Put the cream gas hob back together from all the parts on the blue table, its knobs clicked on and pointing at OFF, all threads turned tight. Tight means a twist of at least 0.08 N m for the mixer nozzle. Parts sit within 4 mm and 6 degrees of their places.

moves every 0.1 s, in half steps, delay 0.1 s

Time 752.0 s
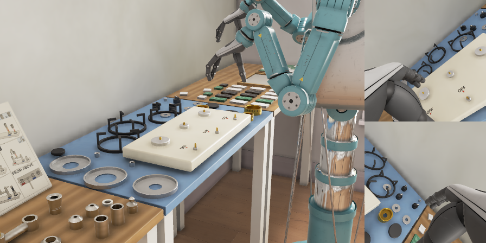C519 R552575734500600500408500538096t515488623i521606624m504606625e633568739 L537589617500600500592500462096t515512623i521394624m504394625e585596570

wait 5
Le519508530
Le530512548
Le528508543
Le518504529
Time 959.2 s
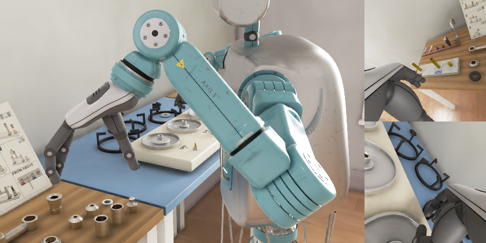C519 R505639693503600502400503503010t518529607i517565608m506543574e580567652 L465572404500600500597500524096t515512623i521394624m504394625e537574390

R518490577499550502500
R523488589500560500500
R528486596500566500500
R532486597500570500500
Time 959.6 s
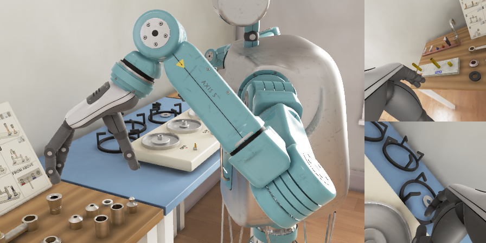C519 R509637708503600500407503537010t518529607i517565608m506543574e578565653 L465572404500600500597500524096t515512623i521394624m504394625e537574390

R535486591502574501500
R541488581502576501500
R546490569502578501500
R551494555503580500500
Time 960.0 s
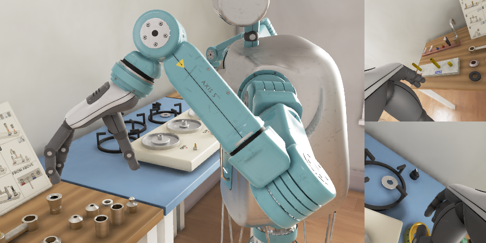C519 R518634728501600498445503583010t518529607i517565608m506543574e569556656 L465572404500600500597500524096t515512623i521394624m504394625e537574390

R555496537503580500500
R562500520501580498500
R568502504500580500500
R573504487502580501500e492472493
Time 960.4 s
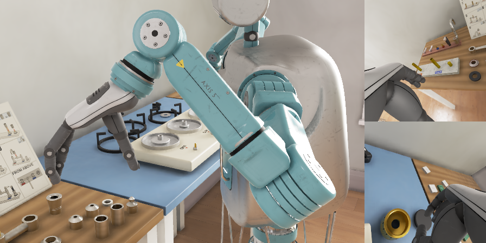C519 R529634733501600498492502600010t518529607i517565608m506543574e563549656 L465572404500600500597500524096t515512623i521394624m504394625e537574390

R576506471503578500500e502476491
R579510458503578500500
R581512446502576501500
R579514436500572500500
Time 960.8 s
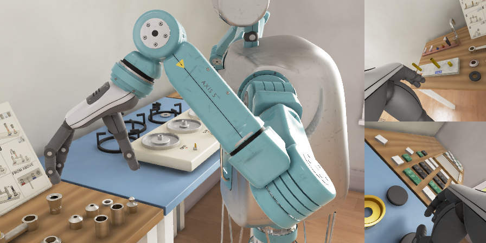C519 R545635726500600500546501589010t518529607i517565608m506543574e563543655 L465572404500600500597500524096t515512623i521394624m504394625e537574390

R582514431500570500500
R575516430500566500500
R568514434500558500500
R554512447498546499500
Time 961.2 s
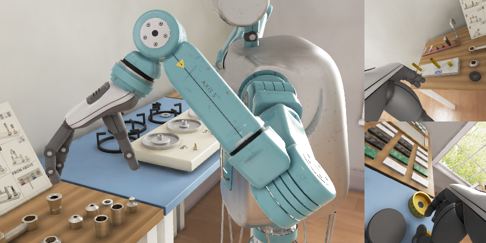C519 R561638712499600501582500557010t518529607i517565608m506543574e565539652 L465572404500600500597500524096t515512623i521394624m504394625e537574390

R541508459498534499500
R525506474497522500500
hold
R501502498500502500500
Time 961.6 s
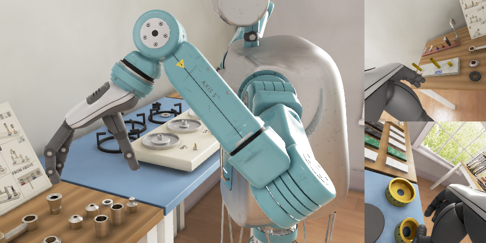C519 R569640705500600500593500537010t518529607i517565608m506543574e566537651 L465572404500600500597500524096t515512623i521394624m504394625e537574390

hold
hold
hold
Rt500498504i499504506
Rt500487514i497516515
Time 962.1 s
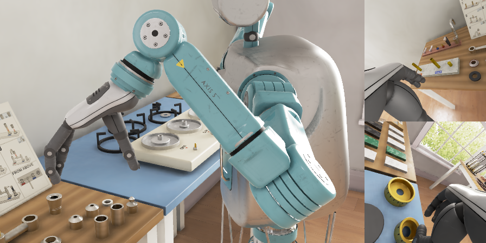C519 R569640705500600500593500538010t518529607i517565608m506543574e566537651 L465572404500600500597500524096t515512623i521394624m504394625e537574390

Rt502471517i497531516
Rt498465511i499534508
Rt499474503i501522500
Rt497487499i501509498
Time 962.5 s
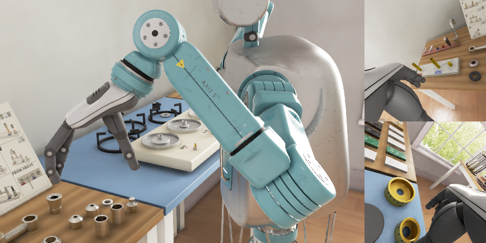C519 R569640705500600500593500538065t517493624i515603624m506544574e566537651 L465572404500600500597500524096t515512623i521394624m504394625e537574390

Rt499495498
Rt499498499
Ri500501500
hold
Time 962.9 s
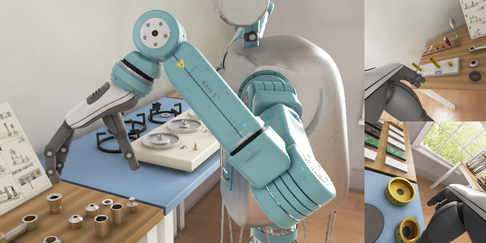C519 R569640705500600500593500538071t516489623i515605624m506544574e566537651 L465572404500600500597500524096t515512623i521394624m504394625e537574390

hold
hold
R500502500t499510502i500495502
R500506500t499516502i500490502
R500508500t500516501i500489501
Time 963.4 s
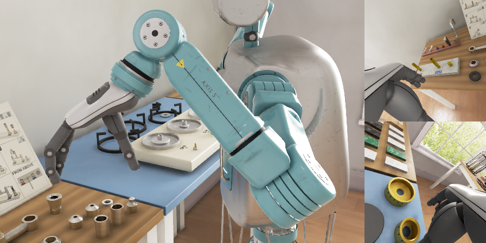C519 R569640705500600500593500538069t515490623i515605624m506544574e566537652 L465572404500600500597500524096t515512623i521394624m504394625e537574390

R500508500t500511500i500488500
R500510500t500503500i500489500
R500514500t500504500i500495500
R500524500i500495500
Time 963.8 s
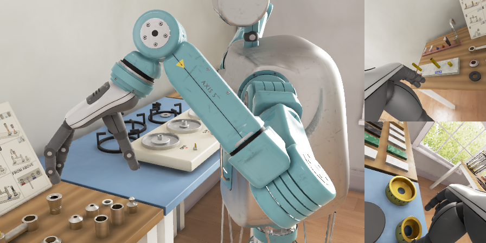C519 R569642705500600500593500538044t515506625i515587625m506544574e565539653 L465572404500600500597500524096t515512623i521394624m504394625e537574390

R500534500t500505500i500498500
R498536499t500500499
R500530500t500501500i500497500
R500522500t500506500i500491500m500500498
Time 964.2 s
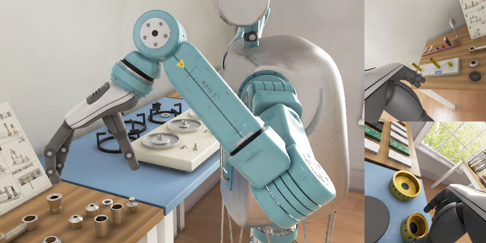C519 R569649705500600500593500538040t515510624i515585625m506544574e563544655 L465572404500600500597500524096t515512623i521394624m504394625e537574390

R500516500t500500501i500499500m500500501
Rt500499500i500503500m500500501
hold
Ri500502500
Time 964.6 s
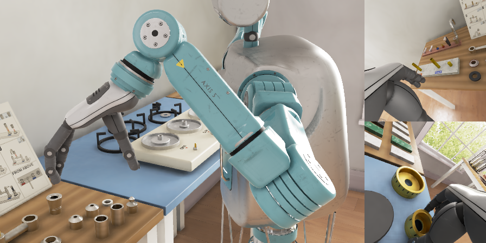C519 R569652705500600500593500538037t515511625i515582626m506543574e562545656 L465572404500600500597500524096t515512623i521394624m504394625e537574390

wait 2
Rt500505500i500496500
hold
Ri500495500
Rt500504500i500495500
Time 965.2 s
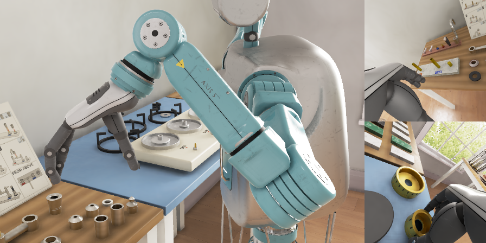C519 R569651705500600500593500538033t515514625i515581626m506544574e562545656 L465572404500600500597500524096t515512623i521394624m504394625e537574390

Ri500495500
Rt500504500i500495500
Rt500502500i500497500
Rt501507499i501492499m500500498
Rt501512498i501487498m500500497
Rt501512498m500500497
R500498500t501514498i502485498m500500497
R501494498m500500497
R500480497m500500497
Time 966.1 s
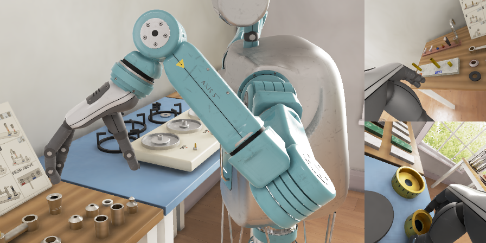C519 R569651705500600500593500538028t515517624i515576626m506544571e562545656 L465572404500600500597500524096t515512623i521394624m504394625e537574390

R494462495i501486497m500500497
R485444490500496500500
R475426480500494500500m500500497e525450471
R458426466499490502500
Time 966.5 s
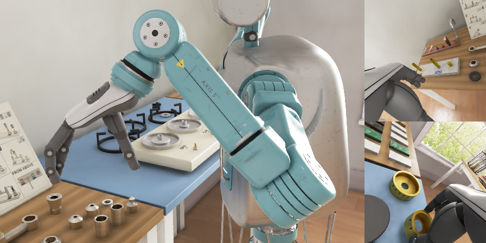C519 R566642703500600501592500539028t515517624i515575626m506544567e566537651 L465572404500600500597500524096t515512623i521394624m504394625e537574390

R439440452499486502500m500500497
R421452439498484499500
R407456427498480499500
R401466422500478500500m500501499
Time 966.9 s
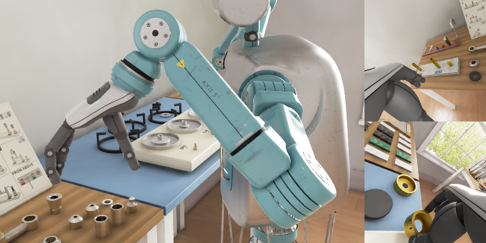C519 R555631694500600500588500547028t515517624i515575625m506544564e567529647 L465572404500600500597500524096t515512623i521394624m504394625e537574390

R400480420499478502500
R397494421499478502500
R394502418499478502500
R392504417497478500500e458544535
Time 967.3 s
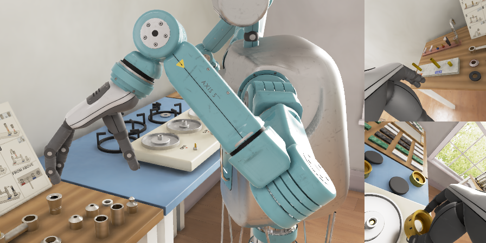C519 R534626678500600501579500561028t515517624i515575625m506545563e562527647 L465572404500600500597500524096t515512623i521394624m504394625e537574390

R392504417497478500500
R400506420500478500500
R412512431500480500500
R428518445499484502500
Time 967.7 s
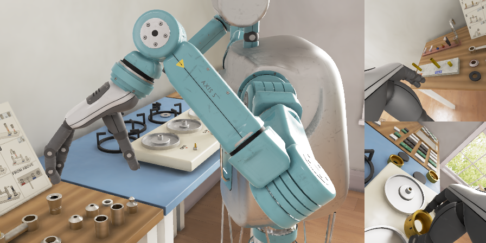C519 R512627660500600500569499573028t515517624i515575625m506545563e552538655 L465572404500600500597500524096t515512623i521394624m504394625e537574390

R448520460499488502500
R469514475
R486506488
hold
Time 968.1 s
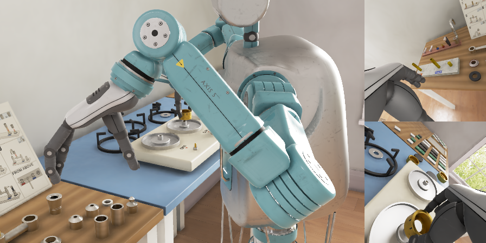C519 R500630651500600500562500579028t515517624i515575625m506545563e543554660 L465572404500600500597500524096t515512623i521394624m504394625e537574390

hold
hold
R499512502500498500500
R500522503
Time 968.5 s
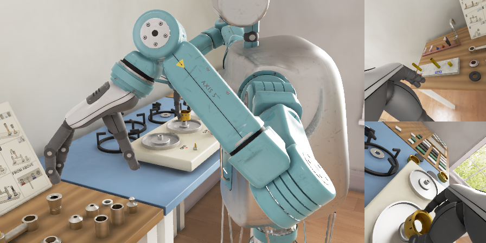C519 R500631651500600500561500579028t515517624i515575625m506545563e542555660 L465572404500600500597500524096t515512623i521394624m504394625e537574390

R500524503
R499520502
R500518500
R500516500
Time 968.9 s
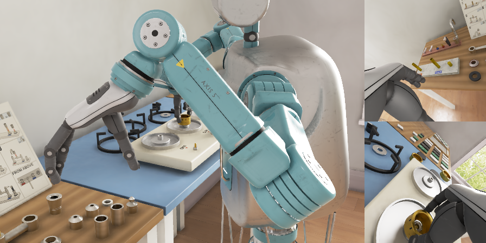C519 R500636651500600500561500579028t515517624i515575625m506545563e542557660 L465572404500600500597500524096t515512623i521394624m504394625e537574390

R500512500
R500510500
R500506500
hold
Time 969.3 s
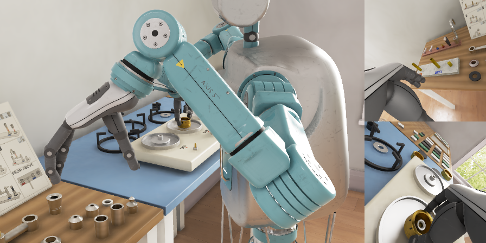C519 R500638651500600500561500579028t515517624i515575625m506545563e541559661 L465572404500600500597500524096t515512623i521394624m504394625e537574390

hold
R500502500t501507499i501493499
Rt501500500i500499500
R500500500t500499500i500501500
Rt500499500i500501500
Rt500498500i500502500
Rt500497500i500503500
Rt500492500i500508500m500499504
Rt500488500i500513500m500499507
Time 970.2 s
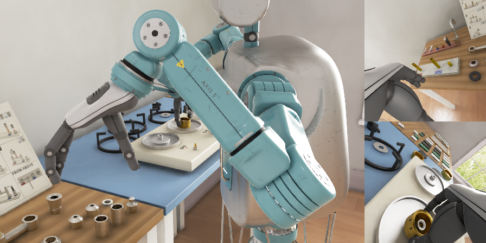C519 R500638651500600500561500579036t515511625i515581626m506544564e541559661 L465572404500600500597500524096t515512623i521394624m504394625e537574390

Rt500491500m500498507
Rm500500506
Rm500500504
Rm500501503
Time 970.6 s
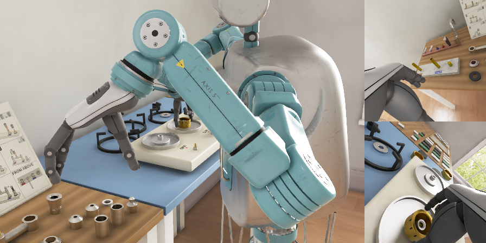C519 R500638651500600500561500579050t515502625i515591626m506543572e541559661 L465572404500600500597500524096t515512623i521394624m504394625e537574390

hold
R500498500
R500494500
R500490500
R500484500
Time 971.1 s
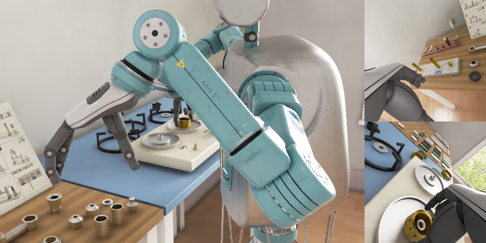C519 R500638651500600500561500579050t515502625i515591625m506544574e541559661 L465572404500600500597500524096t515512623i521394624m504394625e537574390

R500478500
R502470513500496500500
R509466535500492500500
R517468563500486500500
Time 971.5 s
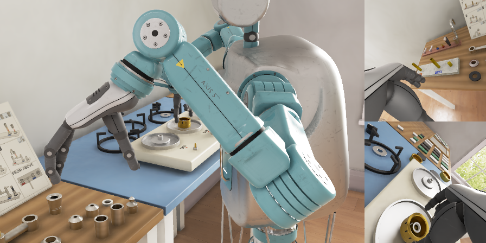C519 R500632653500600500560500580050t515502625i515591625m506544574e544551659 L465572404500600500597500524096t515512623i521394624m504394625e537574390

R521478585500480500500
R526490605500474500500
R529502618500470500500
R533508627500468500500
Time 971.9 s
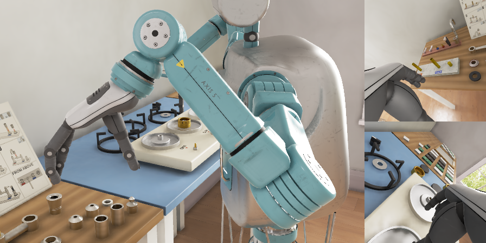C519 R504629669500600500549500587050t515502625i515591625m506544574e550539655 L465572404500600500597500524096t515512623i521394624m504394625e537574390

R534512631500468500500
R534514631502468501500
R533514630502468501500
R531516628502470501500
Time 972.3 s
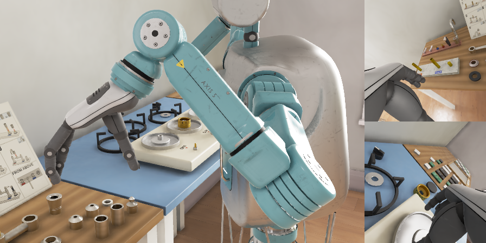C519 R512631699500600499525501597050t515502625i515591625m506544574e555534653 L465572404500600500597500524096t515512623i521394624m504394625e537574390

R530520624502470501500
R529528613502472501500
R524540598502476501500
R516544575503482500500
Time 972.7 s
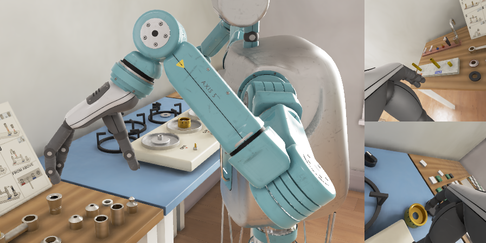C519 R518636724500600499504501600050t515502625i515591625m506544574e553543657 L465572404500600500597500524096t515512623i521394624m504394625e537574390

R509542553501488498500
R505532531500492500500
R502516513
hold
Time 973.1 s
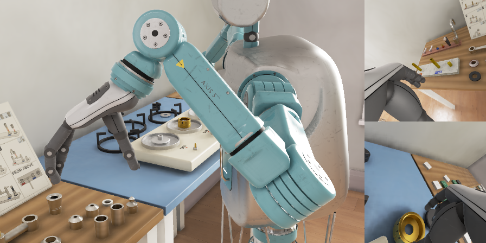C519 R521643734500600499495501600050t515502625i515591625m506544574e551551659 L465572404500600500597500524096t515512623i521394624m504394625e537574390

hold
hold
hold
hold
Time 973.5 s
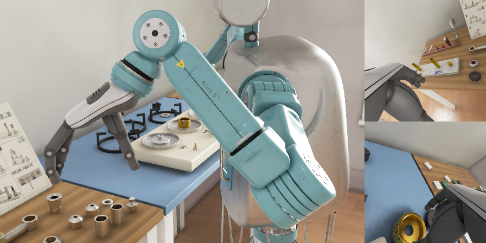C519 R521643734500600500495500600050t515502625i515591625m506544574e551551659 L465572404500600500597500524096t515512623i521394624m504394625e537574390

R498518499500502500500
R500534497
R500538497
R500530500
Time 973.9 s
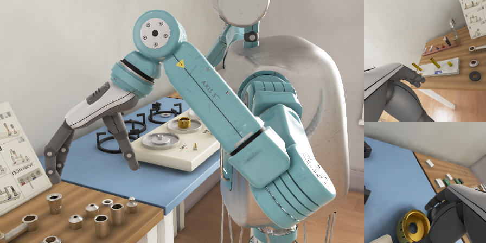C519 R520648734500600500496500600050t515502625i515591625m506544574e549554660 L465572404500600500597500524096t515512623i521394624m504394625e537574390

R500522500
R500516500
hold
hold
